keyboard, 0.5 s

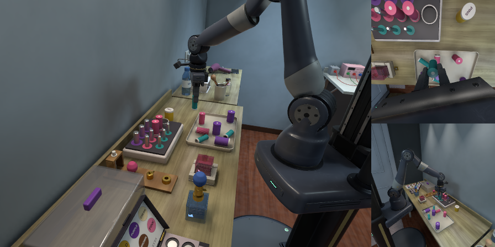R 57 355 887, 0 100 1, -7 -1 100, 24. Base. Camera 1344, 2 48 88, 100 -4 0

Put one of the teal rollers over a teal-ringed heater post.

> a93 f1 s51 e2 x9
